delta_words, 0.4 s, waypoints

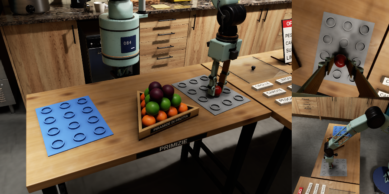R 347 547 958, 0 100 0, 81 0 58, 52. Base. Camera 591, 1 53 85, 100 -2 0

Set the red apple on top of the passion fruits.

R left 3 up 22 near 1 tipaway 0 close 2 B500500500
